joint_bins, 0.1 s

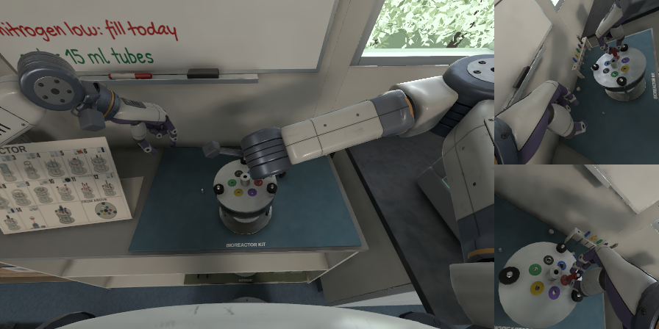R joints 100 23 -102 127 57 -94 115, 444 -33 1017, 2 0 -100, 99 -17 2, 7, tips 15 35 125, 23 58 125, 5 57 125, -10 43 56, -22 42 51. L joints 75 68 -61 121 92 -69 2, 473 216 1096, 0 0 -100, -65 76 0, 22, tips 15 -21 125, 15 -73 126, 6 -43 74, -10 -40 66, -21 -39 60. Torso joints 726. Base. Head 0 50. Camera 127 0 1433, 64 0 -77, 0 -100 0

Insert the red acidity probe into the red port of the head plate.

126 127 127 128 126 128 129 0 128 128 128 128 128 128 128 128 128 128 128 128 128 128 128 128 128 128 128 128 128 128 58 128 128 128 128 128 128 128 128 128 128 128 128 128 128 128 128 128 128 128 128 128
